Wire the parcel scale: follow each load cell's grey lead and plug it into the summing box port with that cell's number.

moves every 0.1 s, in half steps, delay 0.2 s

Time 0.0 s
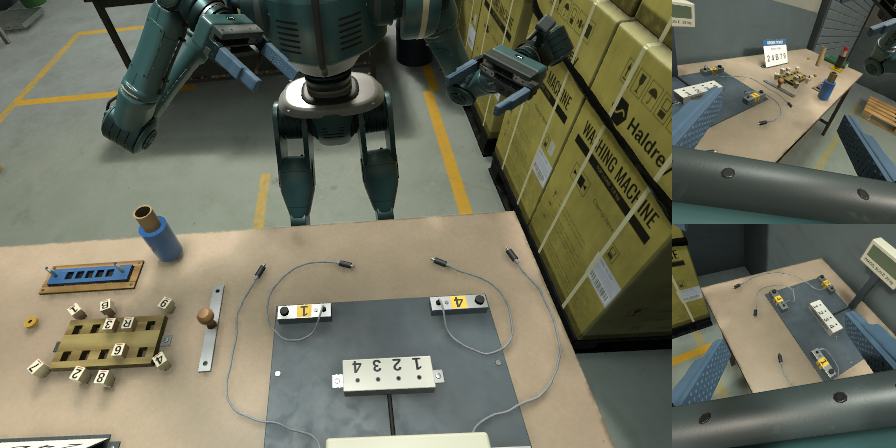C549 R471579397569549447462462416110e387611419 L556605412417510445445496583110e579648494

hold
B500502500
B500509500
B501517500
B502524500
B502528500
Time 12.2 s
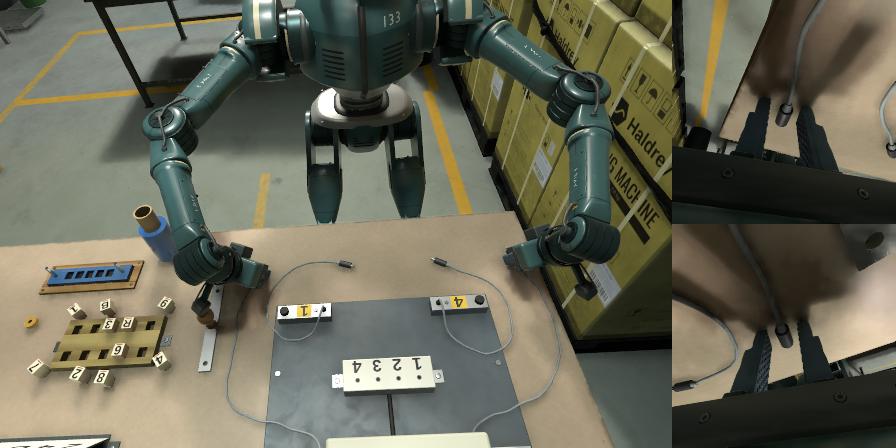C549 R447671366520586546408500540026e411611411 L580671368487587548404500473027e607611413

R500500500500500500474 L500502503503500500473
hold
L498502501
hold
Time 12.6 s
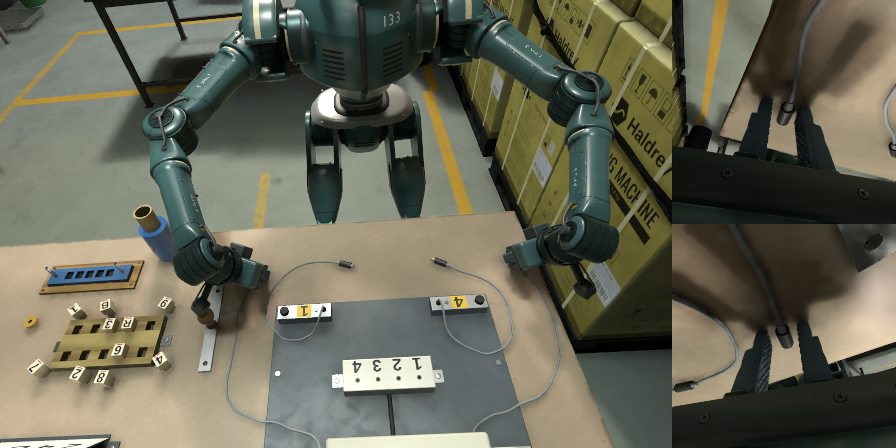C549 R447671366520586546408500540017e411610411 L580672368487586549404501473014e607611413

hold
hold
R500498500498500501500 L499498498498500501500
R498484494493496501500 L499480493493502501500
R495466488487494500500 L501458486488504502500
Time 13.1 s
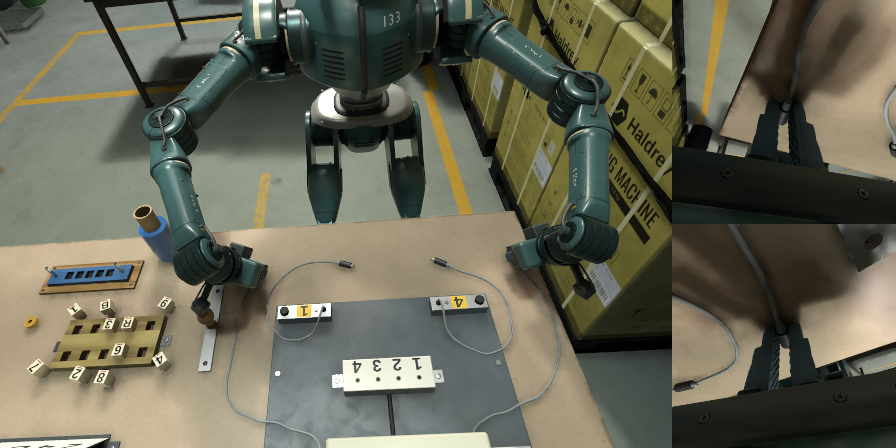C549 R447671366520587546408500540011e410610411 L580671368487586549404501473011e607611413

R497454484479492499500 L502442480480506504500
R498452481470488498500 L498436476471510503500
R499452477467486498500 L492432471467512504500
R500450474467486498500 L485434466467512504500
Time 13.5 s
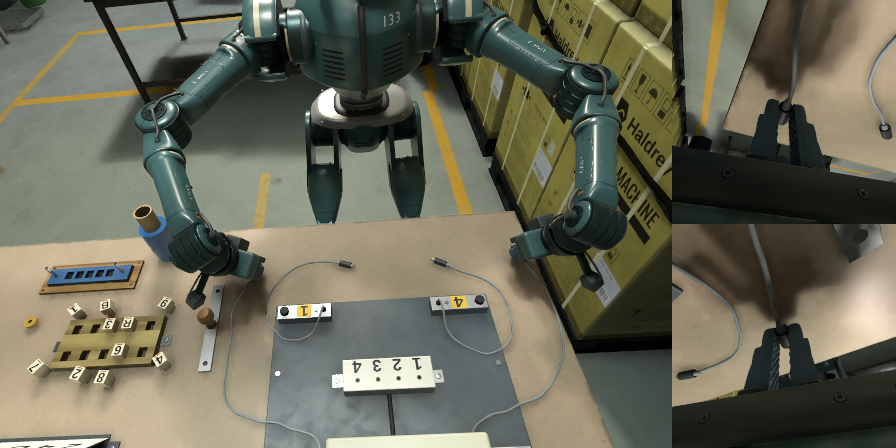C549 R446663363518592535406505535011e405605414 L580662365487592538403496478012e612605416

R503450472467484498500 L478438461467512504500
R504452471466484499500 L473442460467512504500
R509452467466486499500 L463448458465512505500
R512454464467486498500 L456456453465512505500
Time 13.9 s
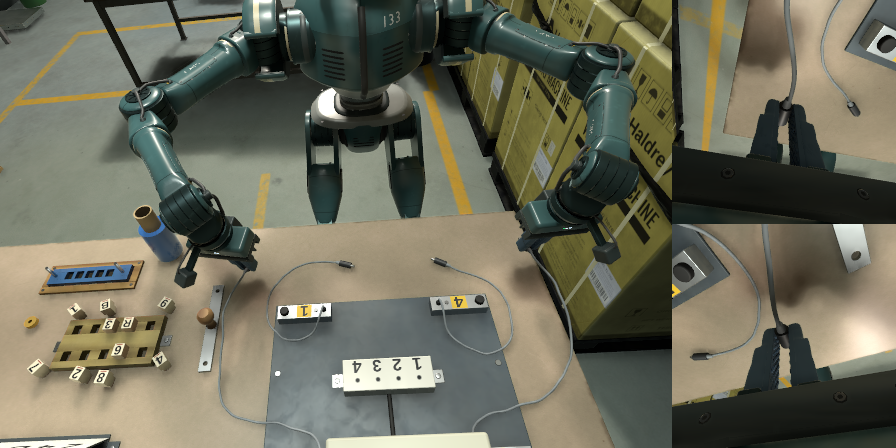C549 R447652358516598512403513521011e401600417 L576648357488598515401489489011e614599417

R517458460467486498500 L449466451467512504500
R520462458466486499500 L442474452467514504500
R524466454466486499500 L438482453465514505500
R529472453466484499500 L438488453465512505500
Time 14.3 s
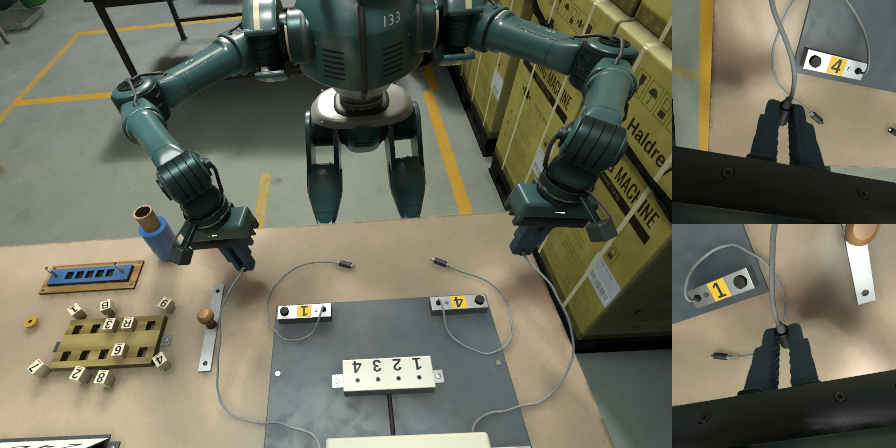C549 R450642349517598489402518507011e399597418 L566638346485598490401485503011e612596415

R533482452465484498500 L436496454465510505500e486504489
R538488451465486498500 L433502456465512505500e486506489
R539494453466486499500 L431508460467512504500
R542498453466486499500 L432514465467512504500
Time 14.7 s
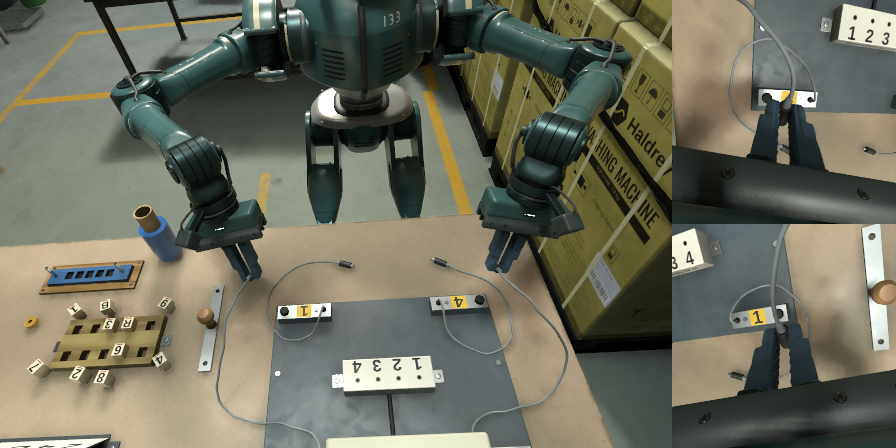C549 R456636339520592465402518490011e400597417 L552636336480592467403484517011e608597413

R543504457467486498500 L433518469465512505500
R544510462467484498500 L436524472465512505500
R545516466465484498500e506516495 L437528477467512504500
R542522473467486498500e503522500 L438530481467512504500
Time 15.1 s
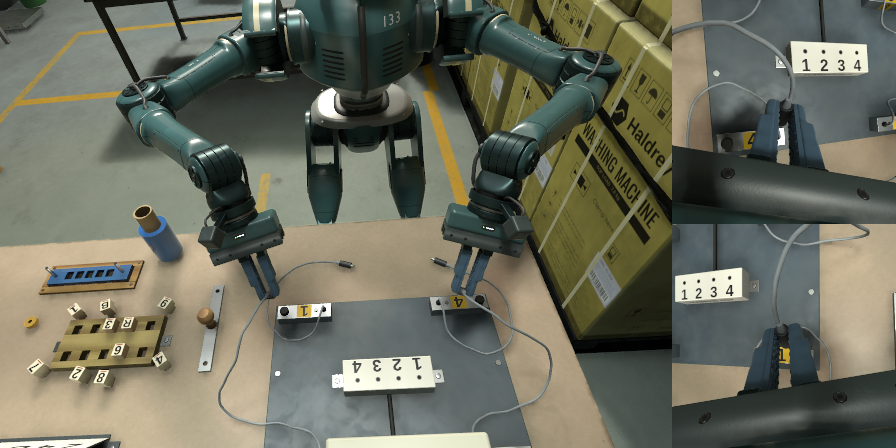C549 R466636329526580446404514475011e403601415 L536640328473580447405488530011e604602410

R538522480470488498500e506526498 L445530486470510504500
R533524486473488499500 L453528490473510504500
R529524492476490499500 L460530492477508503500
R523520494479492499500 L465524492480506504500
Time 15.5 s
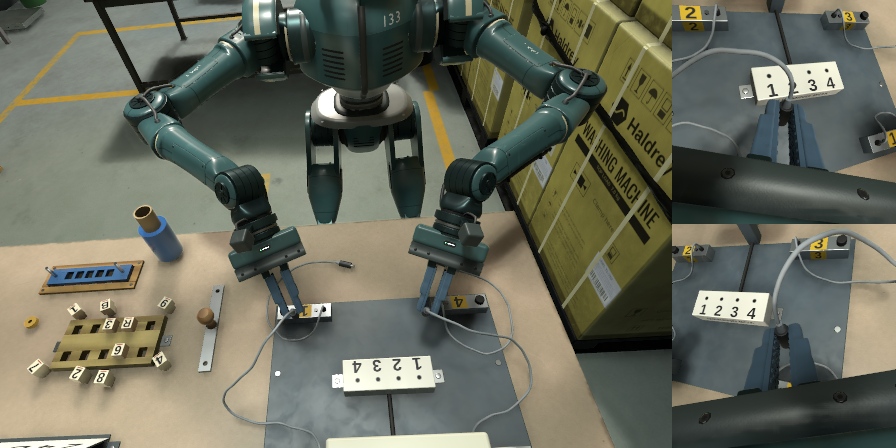C549 R475641323533565431408508463011e404606415 L523646324465565432409494541011e600610409

R519518498483492498500 L472520497484506503500
R514514499486494499500 L479518499486506501500
R512510498490496500500 L485514497490504500500
R507508499493496501500 L489510499493502501500
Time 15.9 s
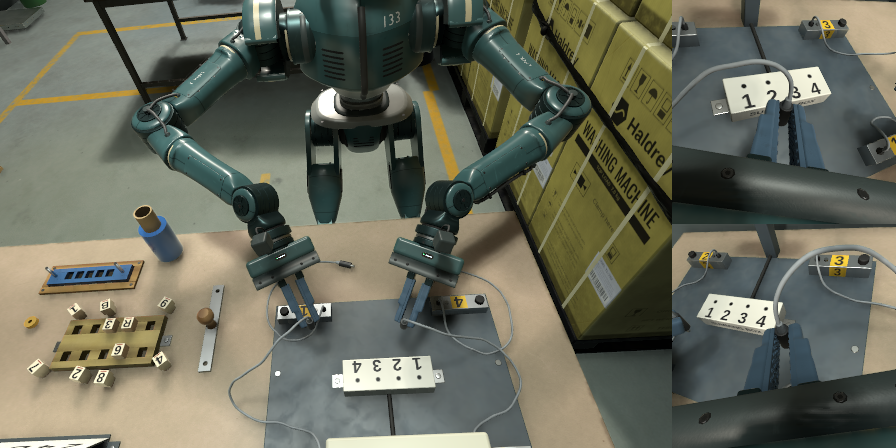C549 R480645322538554425410502456011e404612416 L516651323460554426411498546011e598617410

R503506500 L494504499
hold
hold
hold
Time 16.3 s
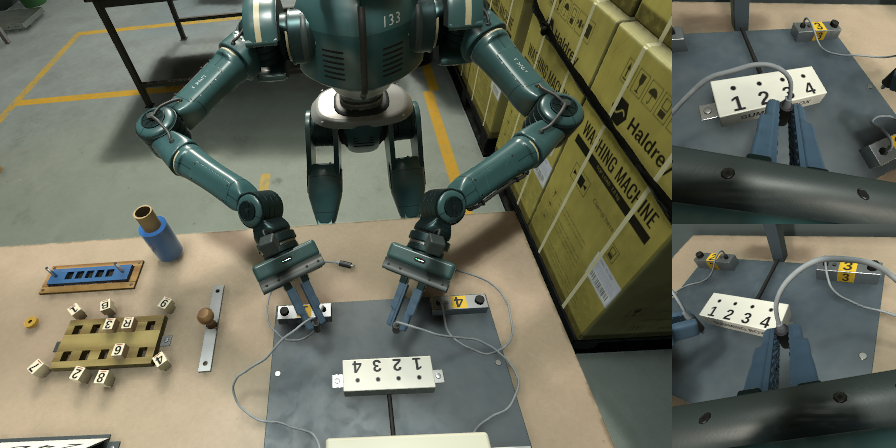C549 R481647322540550423411500454011e405613416 L514653323458550424412500548011e597619410

hold
hold
L502498499
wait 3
L498500476497500503500
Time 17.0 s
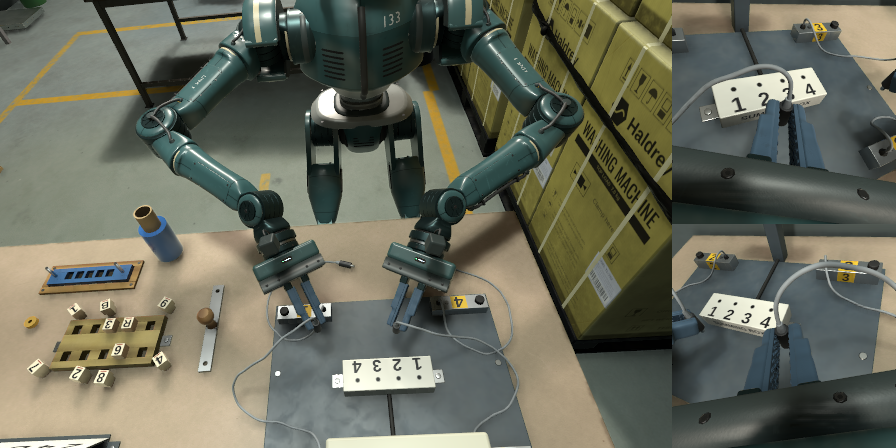C549 R481647322540550423411500454011e405613416 L514653322459550424412500548011e597619410

L498500450493500504500e476496489
L498504444491502505500e471496487
L499504449491502505500
L500506456493500504500
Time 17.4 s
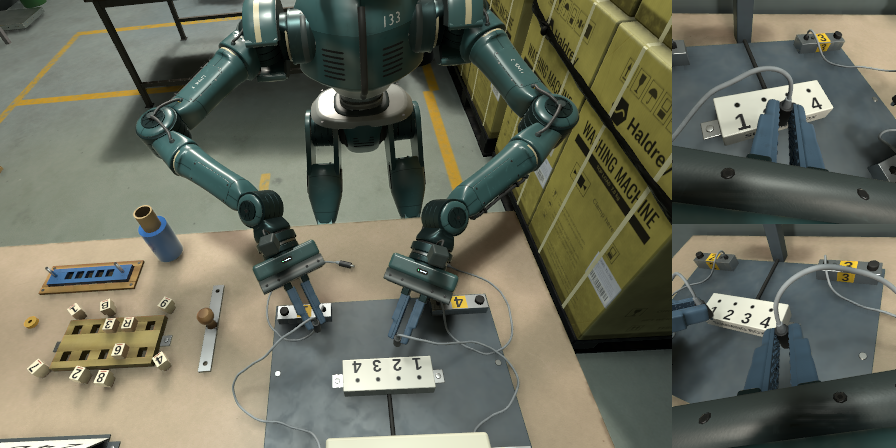C549 R481647322539550423411500454011e405613416 L513653314457546422413500549011e592619408

L499508464495500504500
L498508476495500504500
L499506483
hold
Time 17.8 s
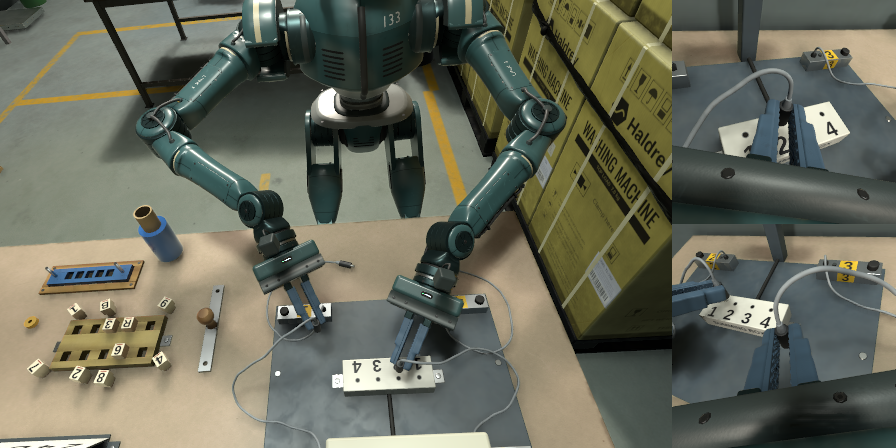C549 R481647322540550423411500454011e405613416 L513655306455541421413500549011e587620406

hold
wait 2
L500502500
hold
L500504500
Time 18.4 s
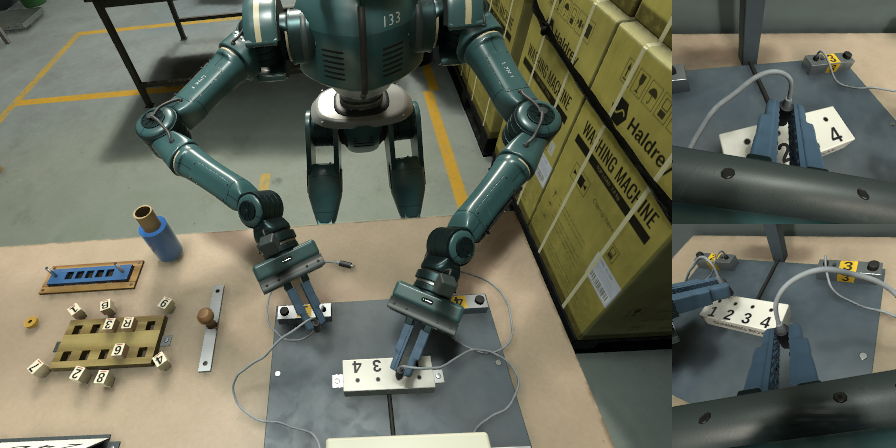C549 R481647322540550423411500454011e405613416 L513655305455541420413500549011e586620406

L500510503
L500514503
L500512503
L500510500
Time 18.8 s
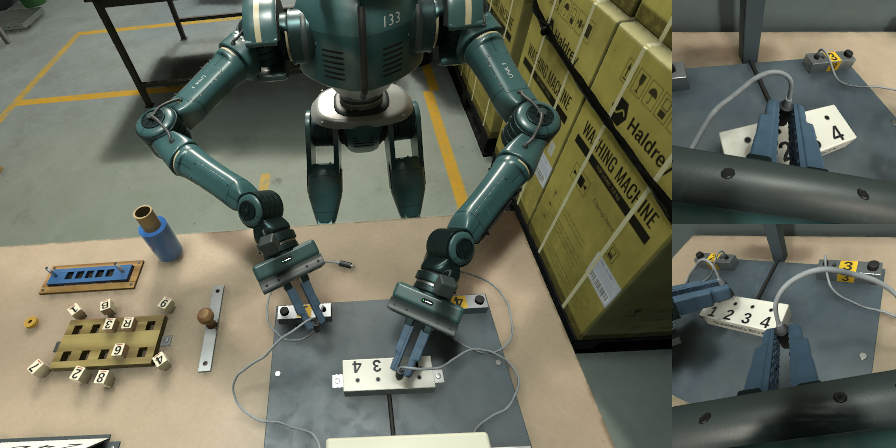C549 R481647322540550423411500454011e405613416 L513657305455541421413499549011e585621406

L500510500
L500512500
L501516502502500499500
L503522500
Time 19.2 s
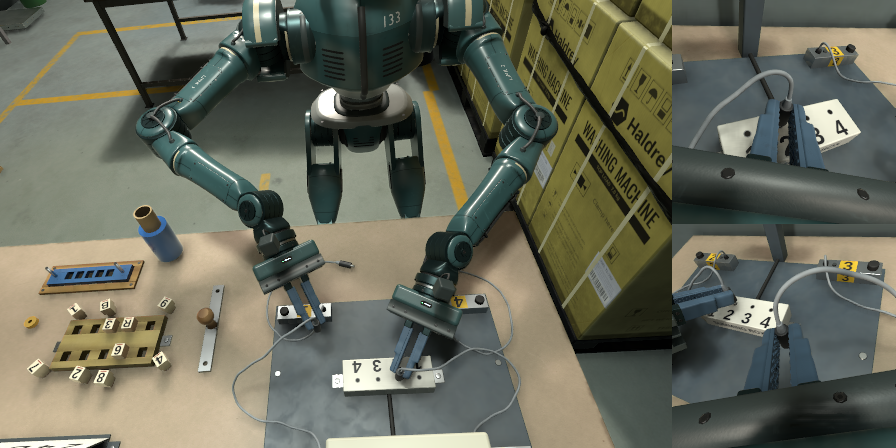C549 R481647322540550423411500454011e405613416 L513659305455540420413500549011e585623407

L503522500503500497500
L504524502
L504532502505500496500
L504536502
